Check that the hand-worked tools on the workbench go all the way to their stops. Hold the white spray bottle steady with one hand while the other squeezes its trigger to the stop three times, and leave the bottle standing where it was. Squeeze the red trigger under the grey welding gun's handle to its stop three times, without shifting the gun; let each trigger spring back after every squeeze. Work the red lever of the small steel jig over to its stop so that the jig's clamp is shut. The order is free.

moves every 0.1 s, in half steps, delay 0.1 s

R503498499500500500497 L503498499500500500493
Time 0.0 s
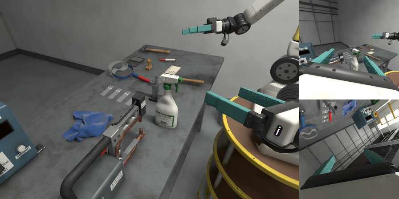C536 R542561470401507489508467406110e663496443 L543558334448513585585524548110e651514312

R500506489502494501500 L499502513497496497500
R494516473504486502492 L492508534494492489482
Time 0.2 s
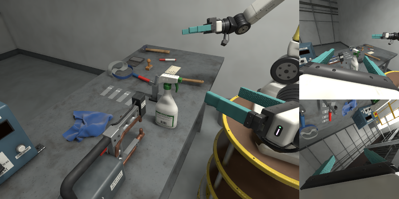C536 R542561470401507488509467406110e663496443 L543558334448513584584523548110e651514312

R487528460507478505500 L485514555490486483500
R484536445508472506488 L480518567486482477471
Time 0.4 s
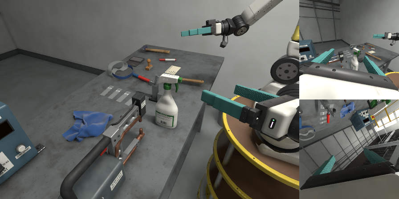C536 R541564466402507482515469406102e660496445 L541559339446519582584520551108e651512316

R483540438509468504500 L479520574485480474500
R482540436511466505500 L478520576485478474500
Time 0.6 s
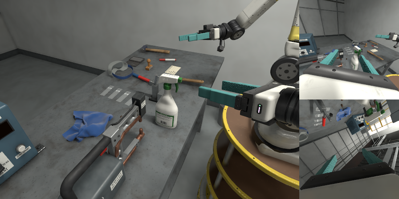C536 R539568460404505471527472408097e654497450 L538561347442529576581515556081e652508324

R488530451508476506500 L485514555489484480500e526498535
R498512480503490503500 L497506523495492491500e519510495
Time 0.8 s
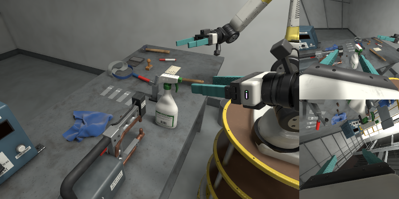C536 R536573453409505460538477410097e647498456 L536564355440539570578511562081e654506332

Le518516473
R502502494500496500497 L501498503498500499491e513516475
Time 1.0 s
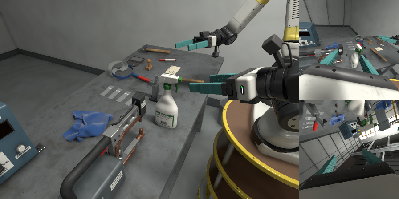C536 R536573452409504458540478411097e644499458 L536564356439541568577510563081e657507332

R492518473504486502500 L491506531494492489500e505500509
R485532454507476503500 L482514556489484480500e498486540
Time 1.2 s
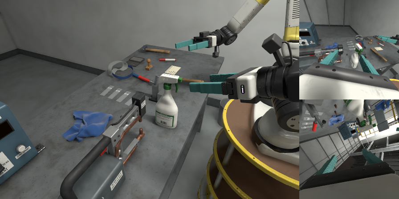C536 R536574450410505456542478412097e644499458 L535564357439542567577510564081e658509329

R490524467506482502500 L490512544491488485500e500492524
R501506487 Le507506490
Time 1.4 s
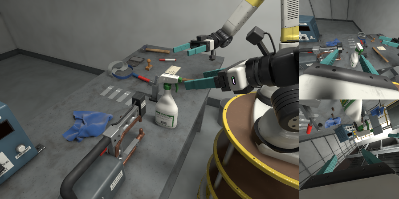C536 R534578446415505448551481416094e638501462 L533566364439550561573506568078e658507334

Le508514471
R499506487504494502497 L497502512497496497495e498504488
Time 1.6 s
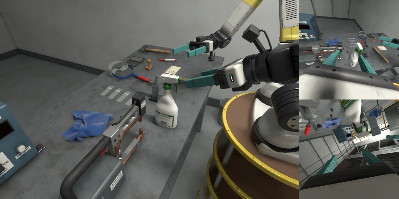C536 R534578445415505447552482416094e637502463 L533566365439551561573506568072e659508333

R488526462507480503500 L487512545491488485500e485482530
R486532457507476503500 L485516555489486480500e479480534
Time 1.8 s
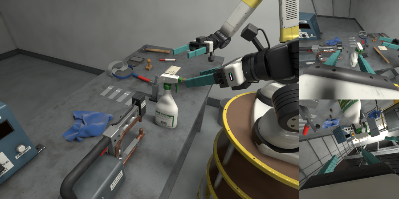C536 R534580442418505444555484418091e636502463 L532567367439554558571506570067e659508331

R495518476 L494508530494492489500e490496498
L502498505e500510470
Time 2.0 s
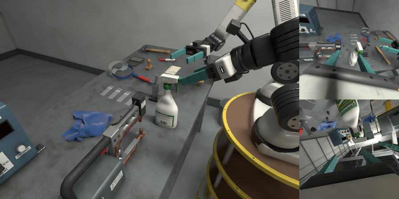C536 R532583438422506437562486423091e630505466 L530569373440561553568503573067e657506336

Le501514461
L503498499500500500500e497514462
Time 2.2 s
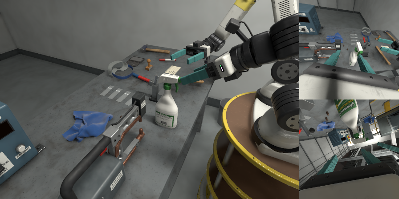C536 R532583438423506437562486423091e630505466 L531569373440560553568503574067e657507333

R496508489502492501500 L496502514496496494497e489498491
R490524463507480503500 L488512543489486484500e469472541
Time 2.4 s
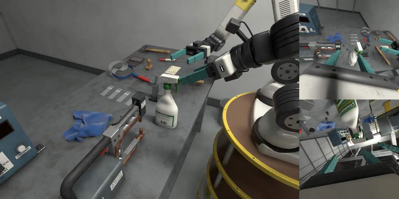C536 R532583437423506437562486423091e630505466 L531569373440561552567503574067e657509328

R484538445508472506500 L481518568486480477500e455456585
R485544439508468506500 L481518575485480474500
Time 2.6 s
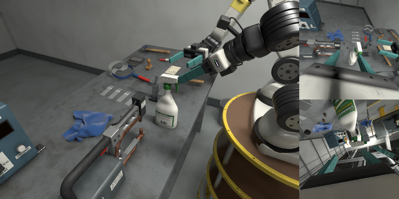C536 R530587432429507430569490429091e626507468 L529570380442568545563502578065e654506332

R488544438511466505500 L483520573486480472500
R488542438511466505500 L485518574485478474500
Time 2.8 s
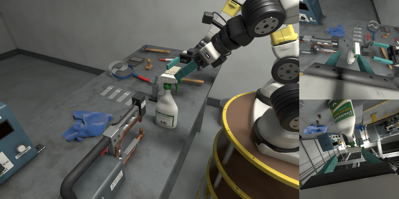C536 R528592426438508422578494438091e618511471 L526573388446576536556501583064e648501343

R489536445509472504500 L487514566488480477500e438478567
R491528459507480503500 L490510552492486483500e448486554
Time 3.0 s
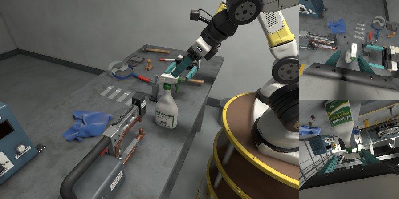C536 R527597419449510415586497448091e611515472 L524575396451583527549500587064e641498352

R496518474506486502500 L496506533494492489500e463492534
L501502513e478496515
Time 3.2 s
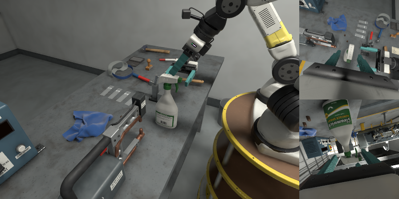C536 R526600415455512412589500454091e606518472 L523576401455587522545500589064e636496358

R502500496
R503498499
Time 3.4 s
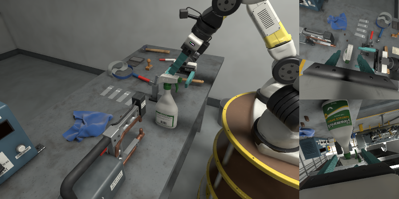C536 R525600415456512411590500456091e605519472 L523576402456587521544500590064e634496360

hold
hold
hold
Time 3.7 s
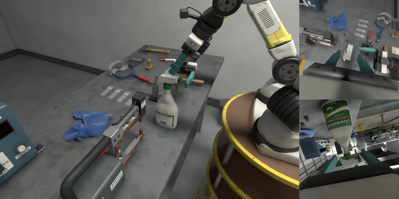C536 R525600415456512411590500455091e605519472 L523576402456587522545500590064e634496360

R503498499
hold
R503498499
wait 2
R493500482500502500495 L497512503500500500496e486498507
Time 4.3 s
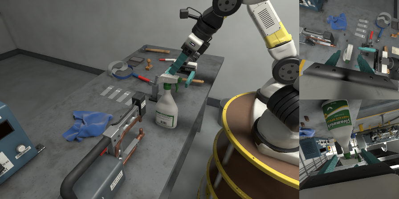C536 R526600415456512411589500455091e605519472 L523576402456587522545500590064e634496360

R485504463500502500491 L491528507500502500491e473496512
R480506450500502500500 L483538508e462496512
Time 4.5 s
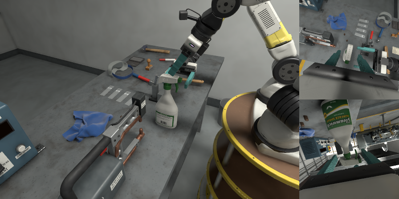C536 R524600412455512412589500455091e604519471 L522578403456587522545500589064e633496361

R478504449500502500489 L481542509500502500492e457496510
R479504454 L483540510e457496508
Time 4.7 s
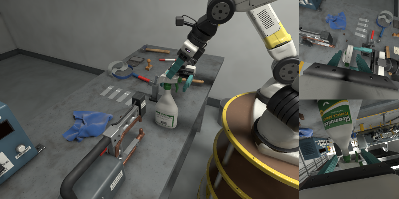C536 R522601406455512412589500454080e602519469 L520583404457587522545500589050e630495362

R483504460 L485534509502502501497e462498507
R485502465 L489526506e467498505
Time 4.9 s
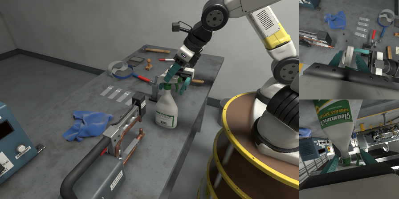C536 R519602402454512412589500454080e600520468 L518587405457588522546500589047e625495363

R488504473 L492520503500500500500e472500503
R494502484 L497510503
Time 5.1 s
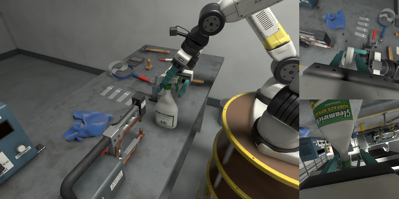C536 R517602398454512412589500454080e598521466 L516590405457587523546500589048e622494364

R501498494502500501497
hold
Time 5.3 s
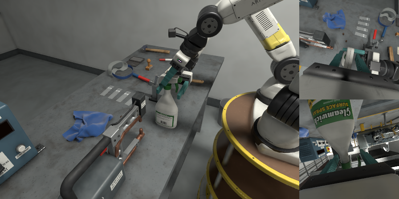C536 R517602397454512412589500454080e597521466 L515591406457588522546500589048e620494364

L503498497500500500468
R502500501500500500497
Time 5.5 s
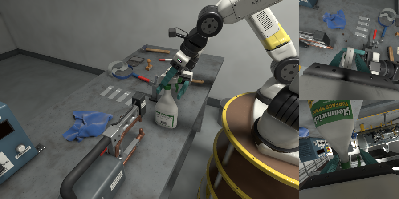C536 R517602397454513412589500454080e597521465 L516591406457588522546500589048e620494364

R502500501500500500497
hold
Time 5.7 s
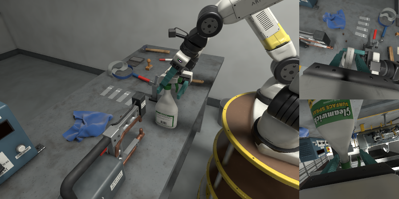C536 R517602397454513412589500454077e597521465 L516591406457588522546500589040e620494364

hold
R503498499
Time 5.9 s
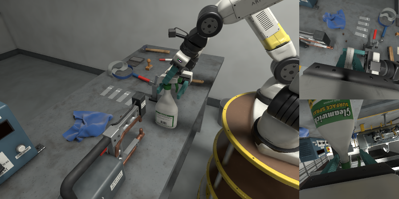C536 R517602397454513412589500454077e597521465 L516591406457588522547500589024e620494364

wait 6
R499498502500500500477
R497498503500500500460
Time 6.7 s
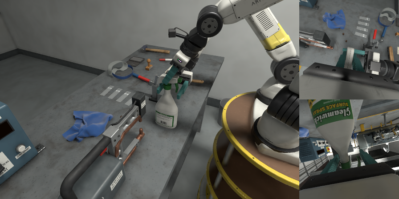C536 R517602397454513412589500454077e597521465 L516591406457588522547500589024e620494364

R497500501
R500500500
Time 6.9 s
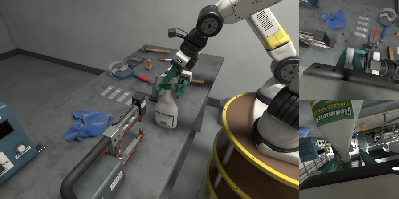C536 R516602397454513412589500454077e597521465 L516591406457588522547500589024e620494364

hold
hold
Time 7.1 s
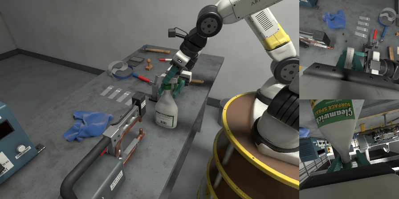C536 R516603397454513412589500454050e597521466 L516591406458588522547500589024e620494364

L503498499
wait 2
R508496497498500499514
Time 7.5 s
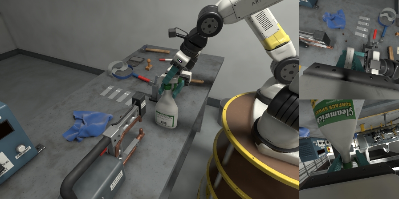C536 R516603397454513412589500454050e597522466 L516591406457588522546500589024e621494364

R511496496498500499521
R511496496500500500500
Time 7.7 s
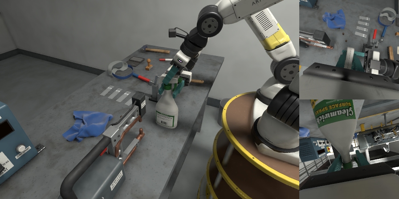C536 R516602397454512412589500454051e597522466 L516591406458588522547500588024e621494364

R502498501
hold
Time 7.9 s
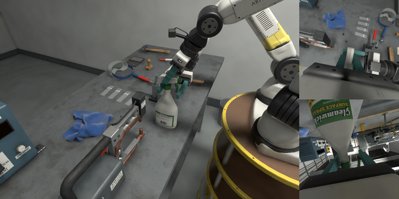C536 R517602397454512412589500454071e597521465 L515591406457587523546500589024e620494364

R503500499500500500483
R499500502
R497498503
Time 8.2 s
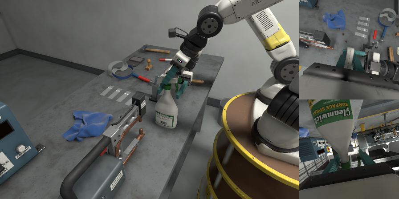C536 R517602397454512412589500454071e597521465 L515591406457587522546500589024e620494364

R497498503
hold
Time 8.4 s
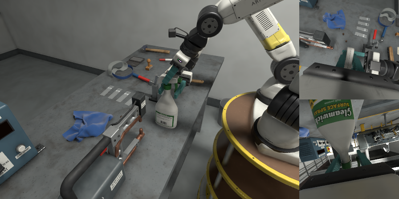C536 R516602397454513412589500454057e597521466 L515591406457588522546500589024e620494364

R500498500500500500490
R500498500498500499490
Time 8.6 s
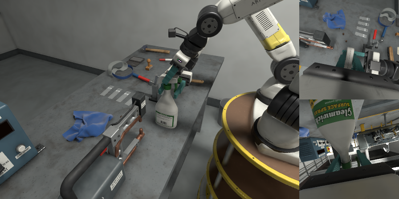C536 R516602397454512412589500454057e597521466 L515591406457588522546500589024e620494364

R503498499498500499490
R503498499500500500490
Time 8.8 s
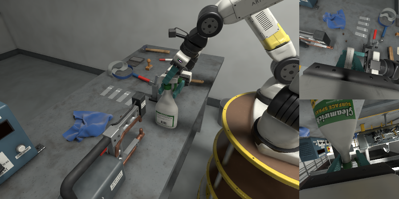C536 R516602397454512412589501454052e597522466 L516591406457588522546500589024e621494364

R503498499500500500490
hold
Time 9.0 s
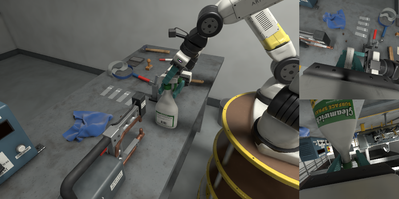C536 R516602397454512412589501454051e597522466 L516591406457588522546500589024e621494364

hold
R505498498501500498490
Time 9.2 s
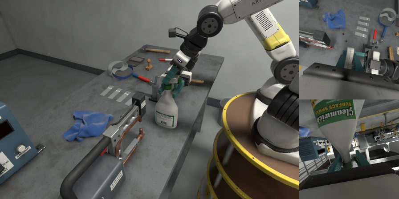C536 R516602397454512412589501454050e597522466 L516591406457588522546500589024e621494364

R505498498501500498490
R505498498498500499490
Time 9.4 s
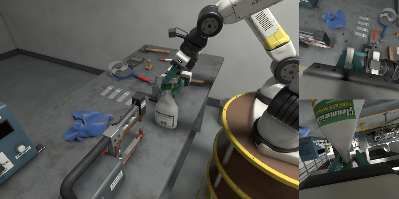C536 R516602397454512412588501453050e597522466 L516591406457588522546500589024e621494364

hold
hold
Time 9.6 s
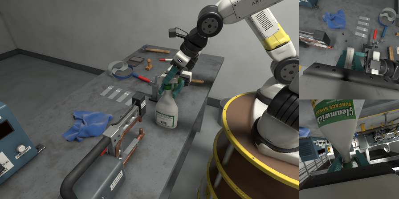C536 R516602397454512412588501453050e597522466 L516591406457588522546500589024e621494364

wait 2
R508498497501498498514
R511498496501498498521
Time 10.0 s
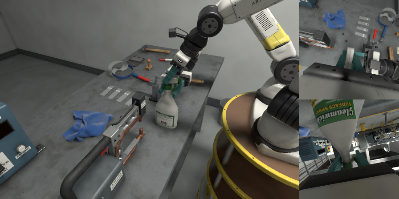C536 R516602397454512412588501453050e597522466 L516591406457588522547500589024e621494364

hold
hold
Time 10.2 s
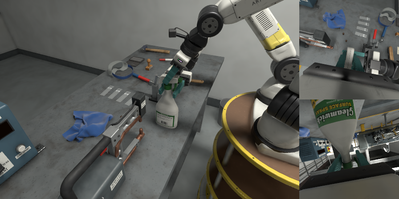C536 R516602397454513412589501454050e597521466 L516591406457588522546500589024e621494364

hold
R503498499 L505498498500500500500
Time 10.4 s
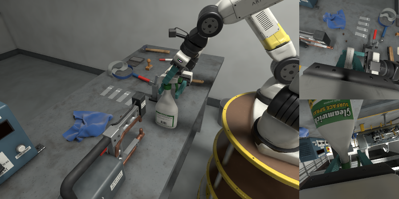C536 R517602397454512412589500454070e597521465 L515591406457587522546500589024e621494364

hold
R503498499500500500483
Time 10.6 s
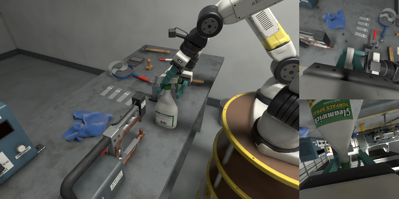C536 R517602397454513412589500454071e597521465 L516591406457587522546500589024e621494364

R499500502
R497500503499500502466
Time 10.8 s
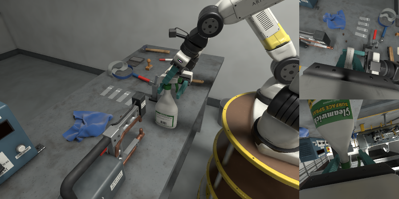C536 R517602397454513412589500454071e597521465 L516591406457587522546500589024e621494364

R497498503
hold
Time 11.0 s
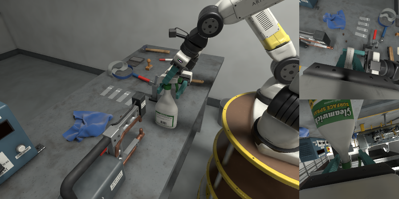C536 R516602397454512412589500454066e597522466 L516591406457587522546500589024e621494364

hold
hold
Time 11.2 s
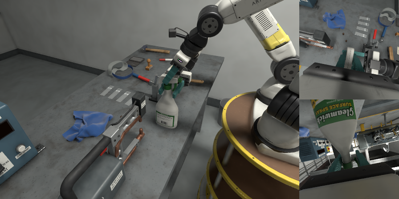C536 R516603397454512412589501454049e597522466 L516591406457588522546500589024e621494364

hold
hold
R503496499500500500538
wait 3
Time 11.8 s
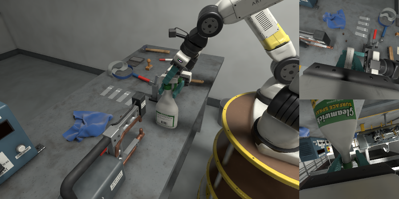C536 R516603397454512412589501454049e597522466 L516591406457588522546500589024e621494364

hold
hold
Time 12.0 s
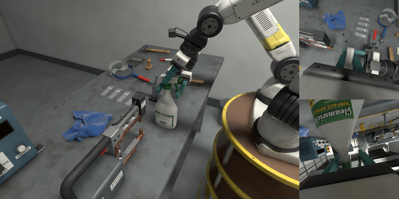C536 R516602397454512412589501454082e597522466 L515591406457587522546500589023e621494364

L504498500500500500536
hold
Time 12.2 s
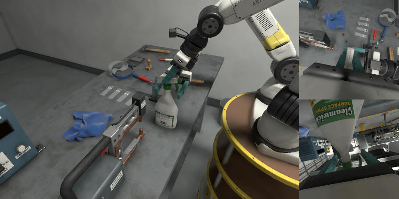C536 R516602397454512412589501454087e597522466 L516591406456587522546500589024e621494364

hold
hold
